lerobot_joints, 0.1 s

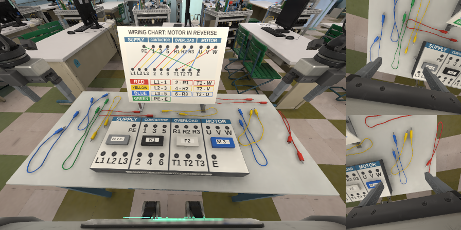R joints 75 73 -60 100 -91 107 -154, 410 -399 236, 0 0 -100, 1 -100 0, 110. L joints 108 75 -99 100 -84 97 -155, 410 400 236, 0 0 -100, 0 -100 0, 110. Torso joints 426. Base. Head 0 50. Camera 117 0 494, 64 0 -77, 0 -100 0
{"right_j1.pos": 75.5, "right_j2.pos": 72.9, "right_j3.pos": -59.9, "right_j4.pos": 100.2, "right_j5.pos": -91.3, "right_j6.pos": 106.6, "right_j7.pos": -154.4, "right_grip.pos": 100, "left_j1.pos": 107.6, "left_j2.pos": 74.7, "left_j3.pos": -98.7, "left_j4.pos": 100.0, "left_j5.pos": -84.0, "left_j6.pos": 97.4, "left_j7.pos": -154.6, "left_grip.pos": 100, "t1.pos": 425.7, "forward.pos": 0.0, "left.pos": 0.0, "turn_left.pos": 0.0, "pan.pos": 0.0, "tilt.pos": 50.0}

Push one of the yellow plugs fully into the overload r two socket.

{"right_j1.pos": 75.2, "right_j2.pos": 72.9, "right_j3.pos": -60.0, "right_j4.pos": 100.1, "right_j5.pos": -91.9, "right_j6.pos": 105.9, "right_j7.pos": -154.1, "right_grip.pos": 100, "left_j1.pos": 107.6, "left_j2.pos": 74.7, "left_j3.pos": -98.7, "left_j4.pos": 100.0, "left_j5.pos": -84.0, "left_j6.pos": 97.4, "left_j7.pos": -154.6, "left_grip.pos": 100, "t1.pos": 425.7, "forward.pos": -0.1, "left.pos": 0.0, "turn_left.pos": 0.0, "pan.pos": -0.1, "tilt.pos": 50.0}
